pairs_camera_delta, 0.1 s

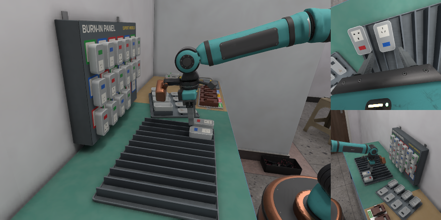R 105 30 795, 12 92 38, -20 39 -90, 68. Camera 437, 4 -92 -39

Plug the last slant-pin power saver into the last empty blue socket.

position x=+11 y=+15 z=-2 rotation rx=-2.5 ry=+1.7 rz=-5.6
